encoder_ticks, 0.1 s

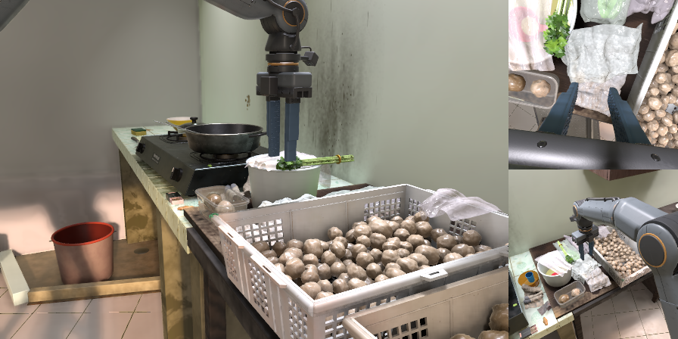R joints 23 33 79 0 68 -10, 669 -265 185, 0 0 -100, -23 -97 0, 46. Torso joints 584. Camera 24 -808 357, 70 68 -24, 70 -72 0
2314,2418,2946,2046,2827,1932,46,584

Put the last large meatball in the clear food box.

2354,2472,2860,2052,2857,1882,46,584
